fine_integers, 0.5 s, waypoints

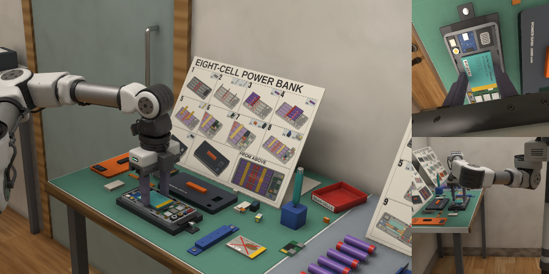R 610 23 891, 0 0 -100, 96 27 0, 47. Base. Camera 132 -912 1466, 51 77 -38, 84 -53 3
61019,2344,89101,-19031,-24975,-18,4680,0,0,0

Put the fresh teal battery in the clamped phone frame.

61020,2365,88459,-19025,-24984,-24,3681,-68,4,0
